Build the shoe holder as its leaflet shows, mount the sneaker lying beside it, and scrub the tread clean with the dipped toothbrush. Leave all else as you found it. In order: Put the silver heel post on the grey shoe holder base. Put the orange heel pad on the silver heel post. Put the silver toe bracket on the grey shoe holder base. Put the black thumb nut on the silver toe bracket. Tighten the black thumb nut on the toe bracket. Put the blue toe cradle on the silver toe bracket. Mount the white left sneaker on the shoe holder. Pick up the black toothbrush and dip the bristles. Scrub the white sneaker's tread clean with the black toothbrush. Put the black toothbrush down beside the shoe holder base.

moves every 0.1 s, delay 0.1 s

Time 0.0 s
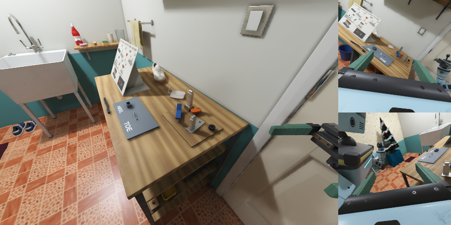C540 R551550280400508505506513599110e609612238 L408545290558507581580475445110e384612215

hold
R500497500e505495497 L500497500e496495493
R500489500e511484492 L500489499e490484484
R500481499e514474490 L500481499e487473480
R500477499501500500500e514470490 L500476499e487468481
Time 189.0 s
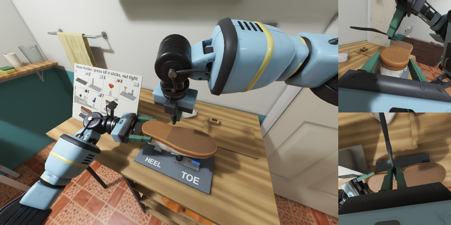C540 R503573329506596528594503467011e575519298 L483583326599502487487502401076e403604263

R512498523507484503500
R512500524508483503500
R512500524508483502500
R512500523508484502500
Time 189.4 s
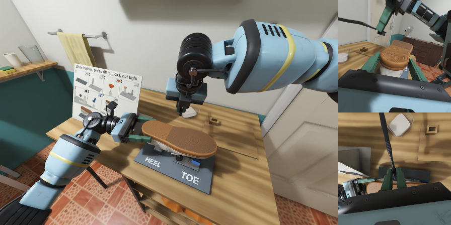C540 R508572339495592538599509492011e584522297 L482583326599502487487502401076e403604263

R512500523507484503500
R512500523507484503500e523509493
R512500523508484503500
R511502523508483502500
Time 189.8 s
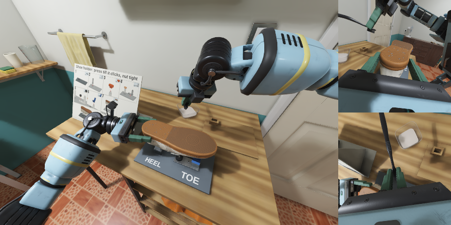C540 R513572349481588544598512517011e594526294 L482583326599502487487502401076e403604263

R509505523507483502500
R508506524507484503500
R508508524507484503500
R507510524508484503500
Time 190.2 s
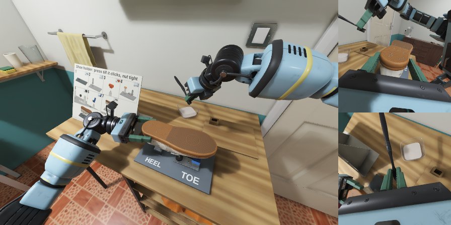C540 R517575360466582547590513542011e601532292 L483583326599502487487502401076e403604263

R505511525508484503500
R504513525508484502500
R503515525508483502500
R502517525508483502500
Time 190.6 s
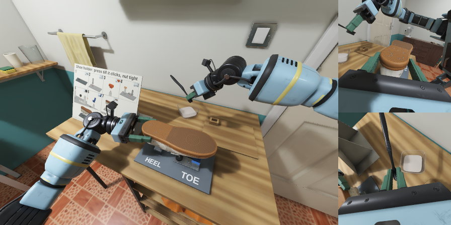C540 R519580370452575545576510564011e603540292 L483583326599502487487502401076e403604263

R502518526508484502500
R502519525508484503500
R503519525508484502500
R503521525507485502500
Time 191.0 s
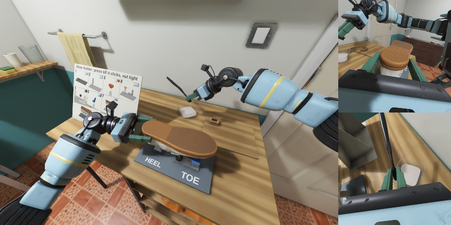C540 R520588381438569539557505582011e598550295 L483583326599502487487502401076e403604263

R503523522506486502500
R504522516505491501500
R504517510503495500500
R503509505
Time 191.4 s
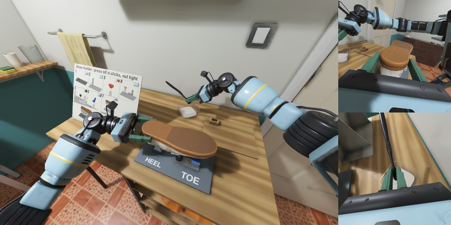C540 R521597389430564533542500591011e588559299 L483583326599502487487502401076e403604263

hold
hold
hold
hold
R499506500
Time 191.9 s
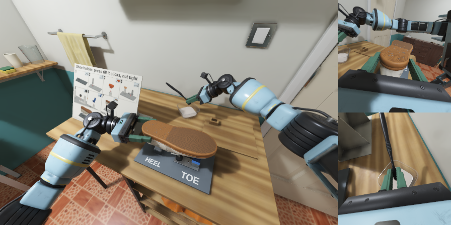C540 R522599390430564532541500591011e585561299 L483583326599502487487502401076e403604263

R499513500
R499518500
R500518500
R501518500
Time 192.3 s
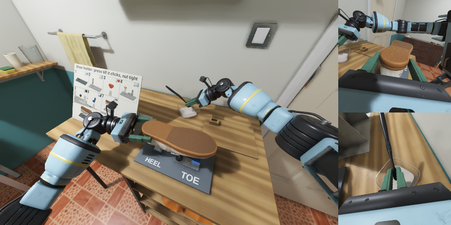C540 R521604390430564532541500591011e584563299 L483583326599502487487502401076e403604263

R501518500
R500517500
R500514500
R500508500
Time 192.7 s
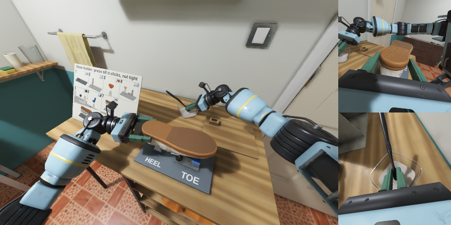C540 R522612390430564532541500591011e582567299 L483583326599502487487502401076e403604263

hold
hold
R500500500
hold
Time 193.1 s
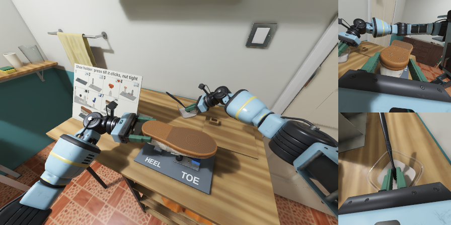C540 R522613390430564532541500591011e582568299 L483583326599502487487502401076e403604263

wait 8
R500499500
R500492500
R500482500
R500473500
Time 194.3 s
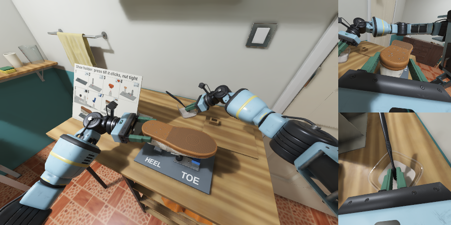C540 R522611390430564532541500591011e582567299 L483583326599502487487502401076e403604263

R500468499
R500465496499503500500
R500465491497506500500e522478496
R499469485495511499500
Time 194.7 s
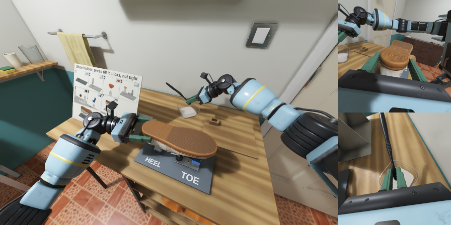C540 R522597389431565534544501590011e587561299 L483583326599502487487502401076e403604263

R499474480493515498500
R498478476492517498500
R499479475492517498500
R499480476492517498500
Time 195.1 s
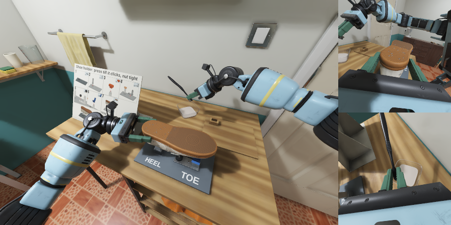C540 R521586380442570542563507577011e598549295 L482583326599502487487502401076e403604263

R498480476491517498500
R497481475491518498500
R496483475492518497500
R495486474492517497500
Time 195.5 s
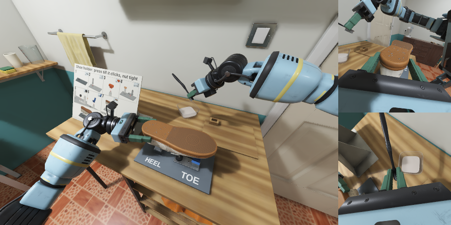C540 R521577370457577547582512556011e602538292 L483583326599502487487502401076e403604263

R493489474492517498500
R491491474492517498500
R489493473491518497500
R488495472491518497500e482480504
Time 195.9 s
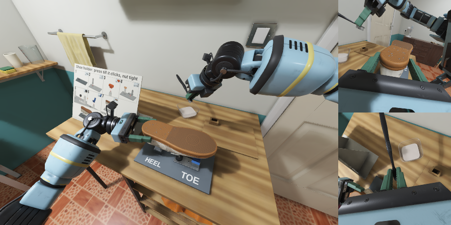C540 R517572358472584547594513532011e600530292 L483583326599502487487502401076e403604263

R486497471492517497500e481479503
R486498471492517498500e480484504
R486498471492518497500
R485497470492518497500
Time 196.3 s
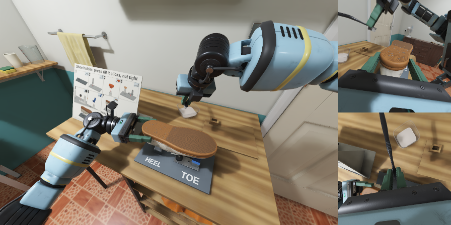C540 R512571346488590542599511504011e592522294 L483583326599502487487502401076e403604263

R485498470492517497500
R485499470492517498500
R485499471492517498500
R486506472493515498500
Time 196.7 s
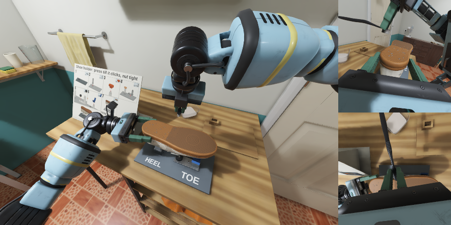C540 R505570333501594533597506477011e581517296 L483583326599502487487502401076e403604263

R488514475495511498500
R492518482496507499500
R496515490
R499509496499501500500
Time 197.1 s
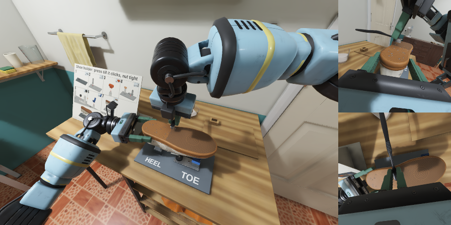C540 R501575324508596526593502463011e573517298 L483583326599502487487502401076e403604263

hold
hold
hold
R500501500
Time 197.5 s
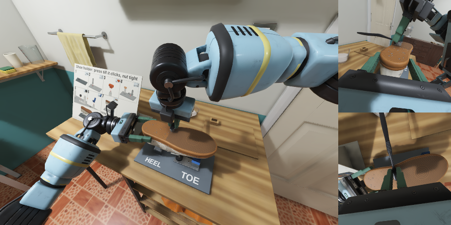C540 R501577323508596525593502462011e573518298 L483583326599502487487502401076e403604263

R500503500
R500504501
R500504501
R500504500
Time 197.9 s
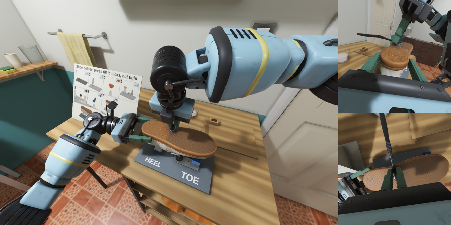C540 R501578323508596526593502463011e573518298 L483583326599502487487502401076e403604263

R500500500
hold
hold
hold
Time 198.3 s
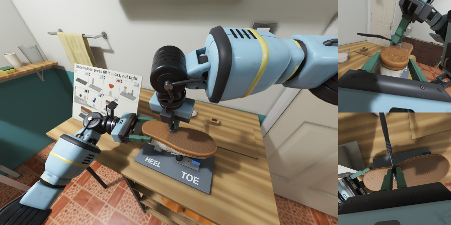C540 R501578323508596526593502463011e573518298 L483583326599502487487502401076e403604263

hold
hold
R497501493
R494502486
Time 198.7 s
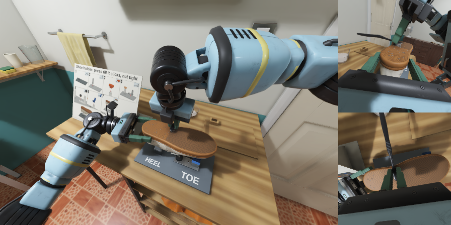C540 R501578323508596526593502462011e573518298 L483583326599502487487502401076e403604263

R492503480500500499500
R491503479
R492503480
R493503483
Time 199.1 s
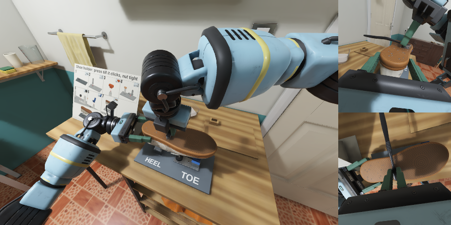C540 R497578315509596526593501462011e570517298 L482583326599502487487503401076e403604263

R495503490
hold
hold
hold
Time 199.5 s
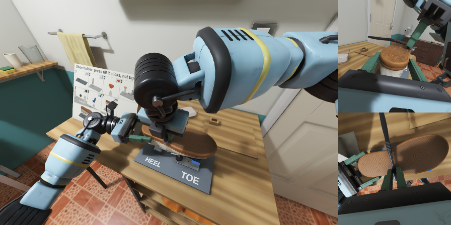C540 R496578312509596526593501462011e568516298 L482583326599502487487503401076e403604263

R503502505499500501500
R506501511498500501500
R509502517
R510502520
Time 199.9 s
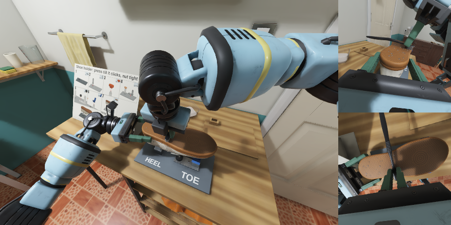C540 R497578314509597525593501462011e570517298 L483583326599502487487502401076e403604263

R510502521
R510502520
R510502518
R508502516
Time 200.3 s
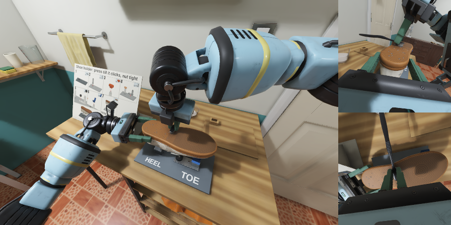C540 R501578322508597524593501462011e573519299 L483583326599502487487502401076e403603263

R505502510
hold
hold
hold
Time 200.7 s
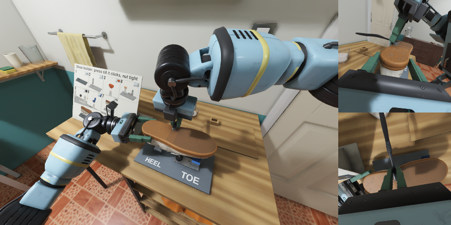C540 R503578325509597524593501462011e575520299 L483583326599502487487501401076e403604263

R498502495
R496502488
R493502482
R492502479e495495499
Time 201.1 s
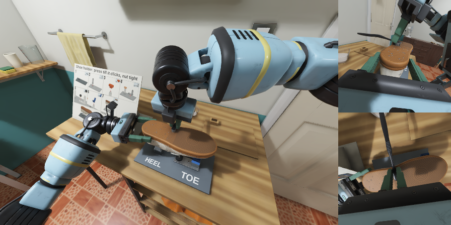C540 R502578323509596525593501462011e574519298 L482583326599502487487502401076e403604263

R492502479e495495499
R492502479e494495499
R493502481e494497500
R494502485
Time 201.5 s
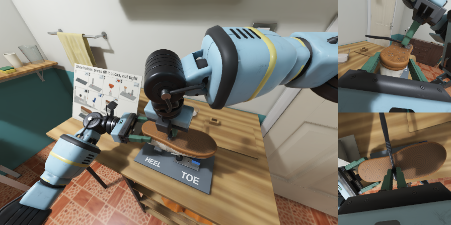C540 R499577314509596525593502462011e571517298 L482583326599502487487502401076e403604263

R499502496
R504502507
R508501516
R510502520
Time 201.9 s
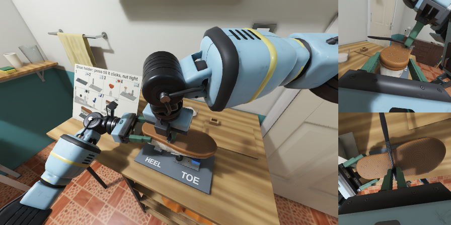C540 R499578314509597524593501462011e571517298 L483583326599502487487502401076e403604263

R511502521
R511502521
R510502519
R508502515
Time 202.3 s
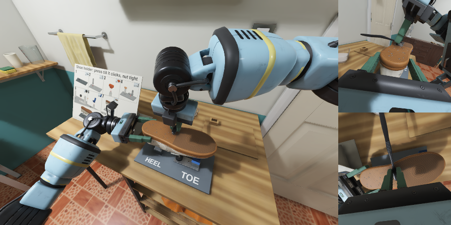C540 R503578322508597524593501462011e575519298 L483583326599502487487502401076e403604263

R502502504
R497502493
R494502483
R492502479
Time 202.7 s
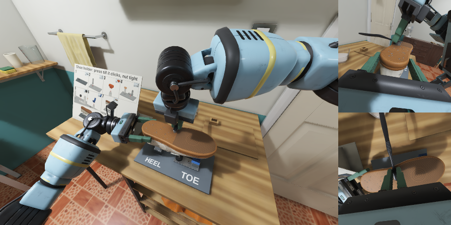C540 R503578322509596525593501462011e575519298 L482583326599502487487502401076e403604263

R491502478
R492502478
R493502480
R494502485
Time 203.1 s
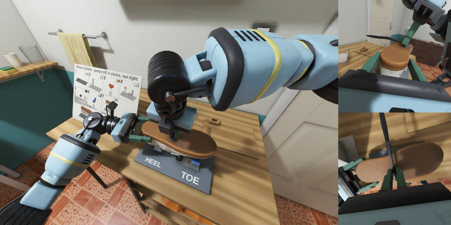C540 R500578313509596526593501462011e573518298 L482583326599502487487503401076e403604263

R499502496
R504502507e505500499
R509502516e509501499
R511502521
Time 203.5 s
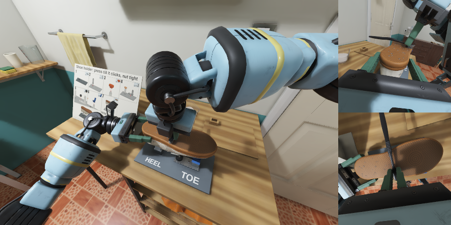C540 R500577313508597524593501462011e573517298 L483583326599502487487502401076e403603263

R511502522
R511502520
R510502519
R508502516
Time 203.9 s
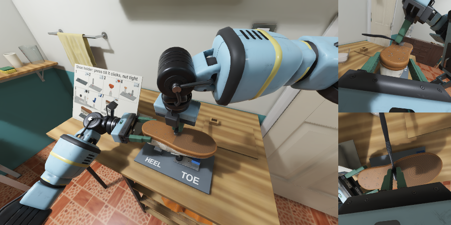C540 R505578321509597524593501462011e576519298 L483583326599502487487501401076e403604263

R502502504
R497502491
R493502482
R492502479
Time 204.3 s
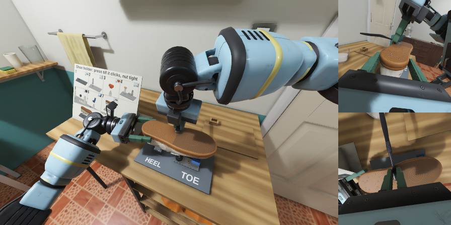C540 R505578321509596525593501462011e577519298 L482583326599502487487502401076e403604263

R491502477
R491502477
R492502479
R494502484
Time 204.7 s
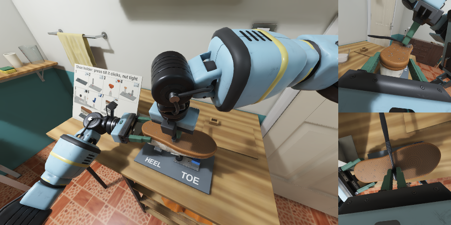C540 R502578313509596525593501462011e574518298 L482583326599502487487503401076e403604263

R499502496
R504502507e505500499
R509502516e509502499
R511502521e511503499
